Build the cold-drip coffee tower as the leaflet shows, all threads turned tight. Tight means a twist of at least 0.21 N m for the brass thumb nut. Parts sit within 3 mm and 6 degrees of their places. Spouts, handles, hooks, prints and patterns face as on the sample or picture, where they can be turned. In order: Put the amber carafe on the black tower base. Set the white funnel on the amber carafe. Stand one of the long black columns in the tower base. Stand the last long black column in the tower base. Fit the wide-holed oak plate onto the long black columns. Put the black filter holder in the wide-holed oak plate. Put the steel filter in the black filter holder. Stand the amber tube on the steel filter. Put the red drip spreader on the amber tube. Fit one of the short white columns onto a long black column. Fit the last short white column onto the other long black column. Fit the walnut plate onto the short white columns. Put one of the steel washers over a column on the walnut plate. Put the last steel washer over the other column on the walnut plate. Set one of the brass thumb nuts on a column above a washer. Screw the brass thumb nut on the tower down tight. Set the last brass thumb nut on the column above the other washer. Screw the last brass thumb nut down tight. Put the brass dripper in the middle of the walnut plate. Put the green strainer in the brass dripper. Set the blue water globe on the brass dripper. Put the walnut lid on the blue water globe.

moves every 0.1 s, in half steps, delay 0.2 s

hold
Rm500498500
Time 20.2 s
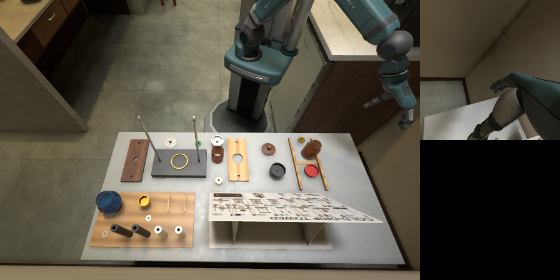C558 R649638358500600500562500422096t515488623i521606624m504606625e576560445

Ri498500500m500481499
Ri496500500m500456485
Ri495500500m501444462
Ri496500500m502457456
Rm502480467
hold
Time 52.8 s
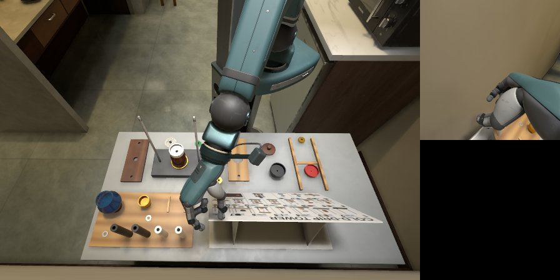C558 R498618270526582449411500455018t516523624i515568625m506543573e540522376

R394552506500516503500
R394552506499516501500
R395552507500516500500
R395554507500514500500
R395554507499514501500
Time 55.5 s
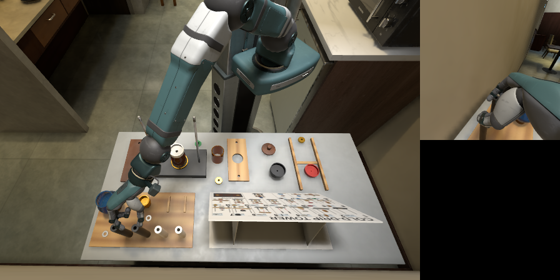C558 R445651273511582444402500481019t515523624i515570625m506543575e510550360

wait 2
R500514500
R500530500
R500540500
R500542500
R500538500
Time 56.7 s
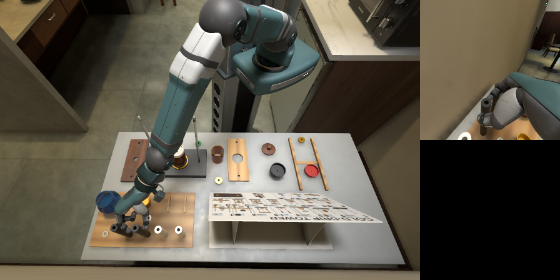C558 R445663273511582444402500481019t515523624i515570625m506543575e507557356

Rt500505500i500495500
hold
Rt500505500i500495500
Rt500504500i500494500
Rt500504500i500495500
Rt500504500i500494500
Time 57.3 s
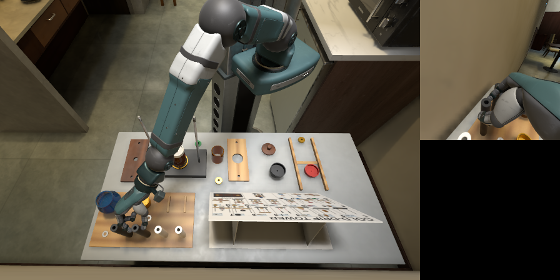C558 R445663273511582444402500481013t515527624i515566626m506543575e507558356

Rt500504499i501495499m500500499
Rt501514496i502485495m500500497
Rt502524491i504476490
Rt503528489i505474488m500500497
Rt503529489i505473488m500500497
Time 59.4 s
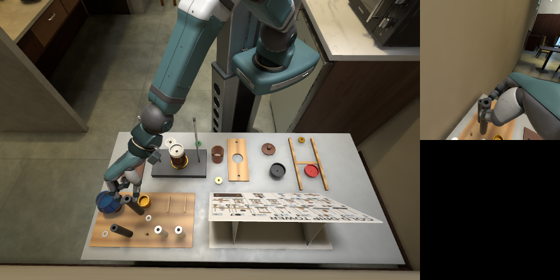C558 R445633289507582443401499487007t515531624i517561625m507545563e517534372

R505406574500510500500
R505406574500510500500
R505408574500510500500
R506408572501510499500
R508408574501510499500
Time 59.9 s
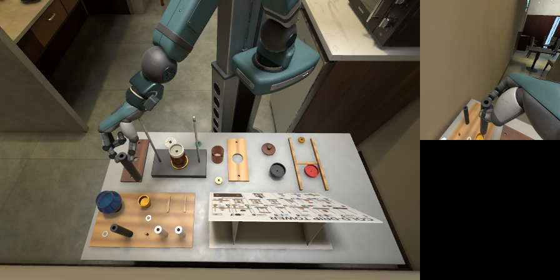C558 R447609308503582442400500495007t515531624i517561625m507545562e530519390

R509406575501510499500t505528489
R509406575500512500500
R509408572500512500500
R509420564501510499500
R507438550501508499500
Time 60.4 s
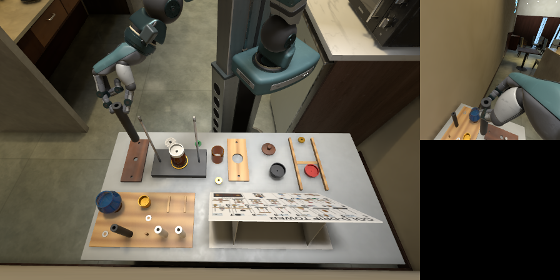C558 R449585327497582442400500505007t516531624i517561625m507545562e547512405

R502460531
R500482514
R499496504500500500500
hold
hold
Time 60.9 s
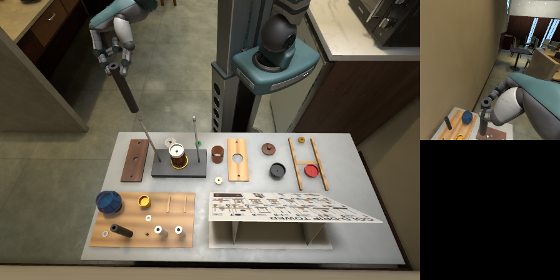C558 R450571337494582443401500511007t516531624i517561625m507545562e556512412

hold
hold
hold
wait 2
R499514504500500500500
R497530506501500501500
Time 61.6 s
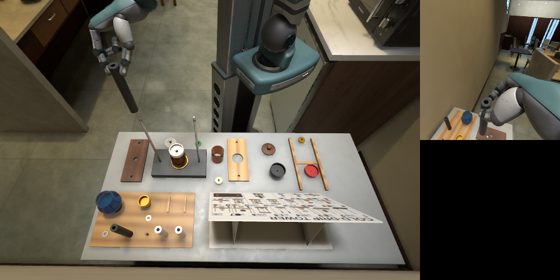C558 R450571338494582443401500511007t516531624i517561625m507545562e556511412

R496540507
R496542507
R496536507
R499526504501500499500
R500514503
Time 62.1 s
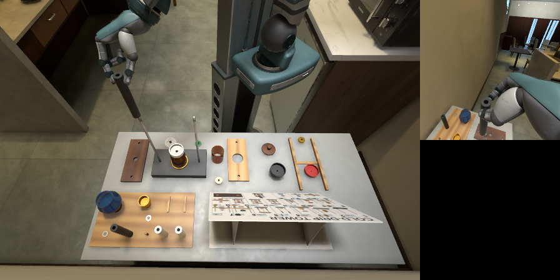C558 R449580339493582444401499511007t516531624i517561625m507545562e555512411

hold
hold
hold
R500502500
R499506501
R499508501
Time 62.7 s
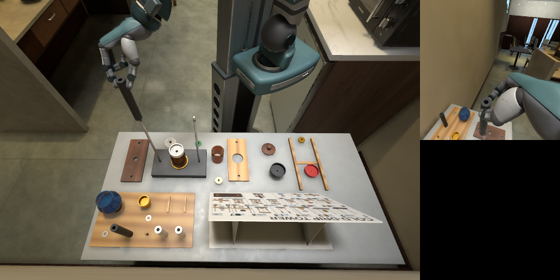C558 R449582339494583444401500511007t516531624i517561625m507545562e554512411

R500510500
R500510500
R500498500500500500500
hold
hold
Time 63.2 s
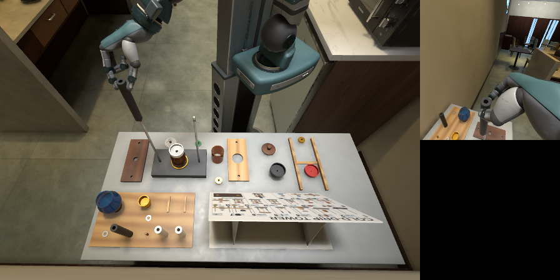C558 R449584339493582444401499511007t517531624i517561625m507545562e553512410

hold
hold
R500500500
hold
R500496500
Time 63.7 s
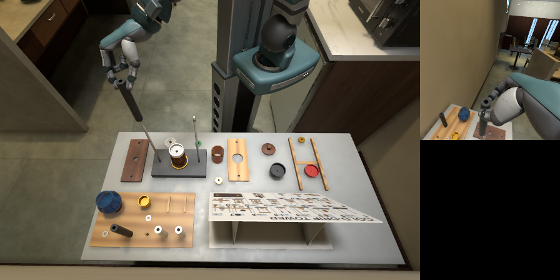C558 R449583339493583444401499511007t517531624i517561625m507545562e553512410

R500492500500498503500
hold
hold
hold
hold
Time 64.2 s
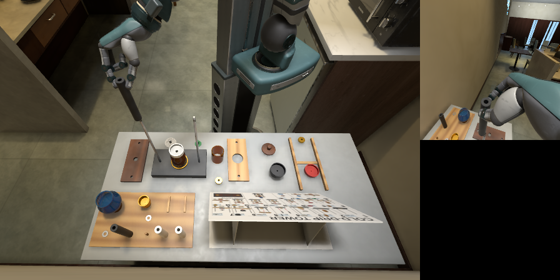C558 R449583339493583444401498511007t517531624i517561625m507545562e554512411

R500504500
R501508501
R500510500
R500510500
R500512500
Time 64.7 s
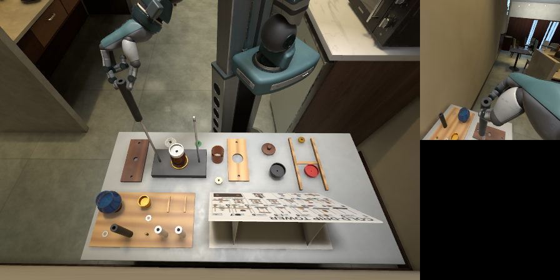C558 R449584340492583444401498511007t517531624i517561625m507545562e553512410

R500500500500500500500
hold
hold
hold
hold
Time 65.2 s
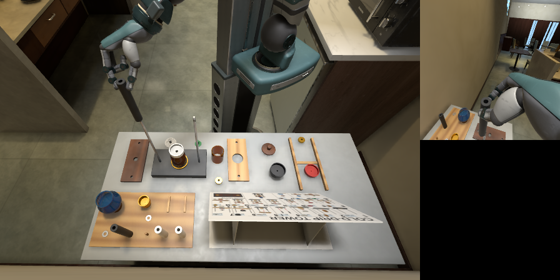C558 R449584339492582444401498511007t518531624i517561625m507545562e554512410

hold
R500478500
R500450500
R497416494
R494400489501498499500
R489402477501496499500
R486418466500496500500
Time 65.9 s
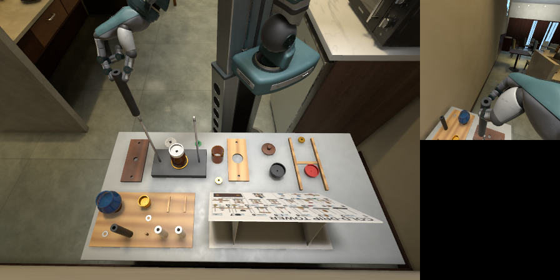C558 R449574339492582444401498510007t518531624i517561625m507545562e556512412

R481448455500494500500
R478476449500494500500
R479508453500494500500
R485530462
R496546484
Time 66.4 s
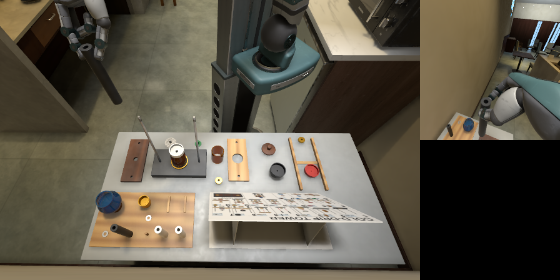C558 R445557330495583444400499506007t518531624i517561625m507545562e551512408

R506554509
R518550538500504500500t501528489
R528538560500506500500
R530524563500508500500
R523514553500506500500
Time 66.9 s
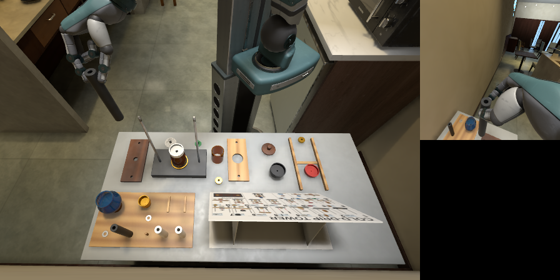C558 R445569330495583444400499506007t517531624i517561625m507545562e551512409

R512506530500504500500
R503502511
hold
hold
hold
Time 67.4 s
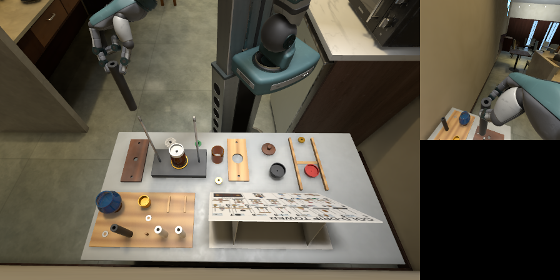C558 R449572339493583444401498510007t516531624i517561626m507545562e557511412

hold
hold
hold
hold
R501514504
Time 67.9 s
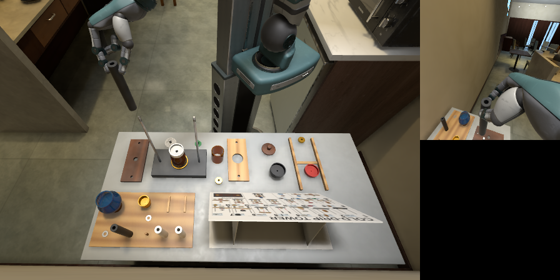C558 R449572339493583444401498510007t516531624i517561626m507545562e556511412

R500530508501502499500
R498540510
R499540507
R500534506500502500500
R501526504
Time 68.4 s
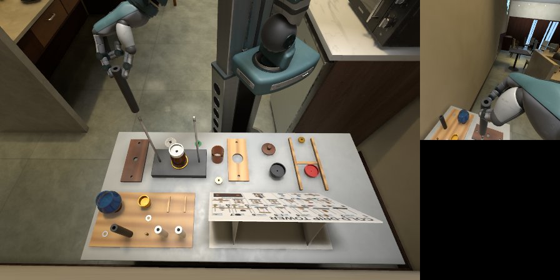C558 R449578341493583445401499511007t516531624i517561626m507545562e555512411

R500514503
hold
hold
hold
R500500500
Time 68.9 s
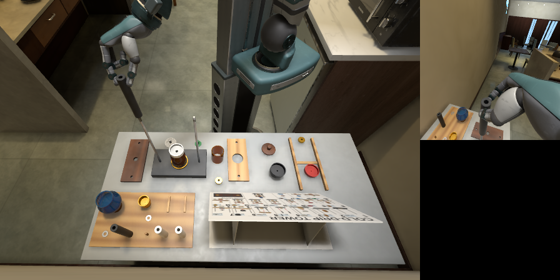C558 R449582342493583445401499512007t516531624i517561626m507545562e554512411

R500506497
R500510497
R500510500
R500510500
R500510500
R500508500
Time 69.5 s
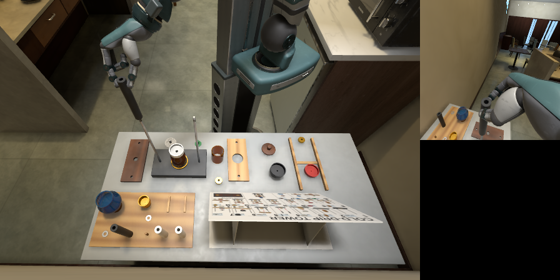C558 R449584341493583445401499512007t516531624i517561626m507545562e554512411

hold
hold
hold
R500522500t503524491i503477490
R500548500t503520493i503480492
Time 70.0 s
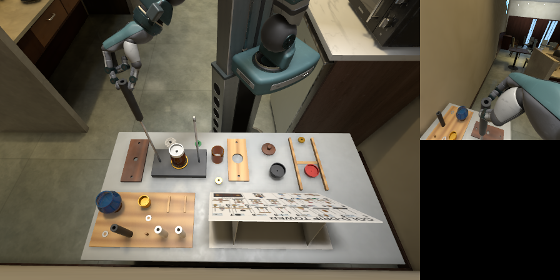C558 R449586341493583445401499512007t516531624i517561626m507545562e553512410

R500570500t502518494i502482494
R500578500t502516495i502484495
R501582501t501515495i501485494
R501584501t501514496i502485495
R501584501t501513496i502486495
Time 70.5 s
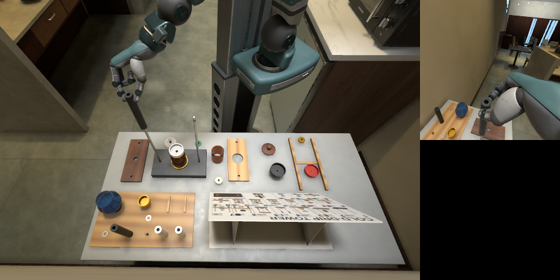C558 R449598341493583445401499512007t517531624i515562626m507545562e548512407

R500584500
R501584501t501513496i502487496
R501584501
R501584501t500512497
R501584501
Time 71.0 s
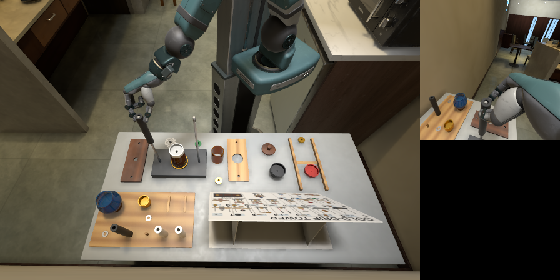C558 R449620341493583445401499512007t517531624i515562626m507545562e535515400

R501584501
R501584501
R501584501
R501578501
R501560501
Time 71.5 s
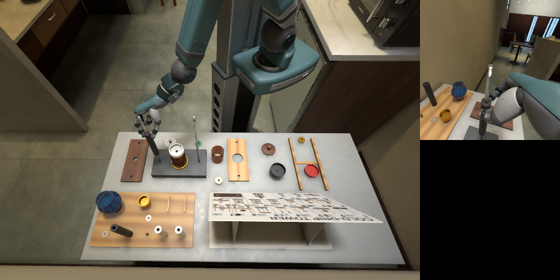C558 R449642341493583445401499512007t517531624i515562626m507545562e519524391

R503542503
R501526501
R501518501
hold
hold
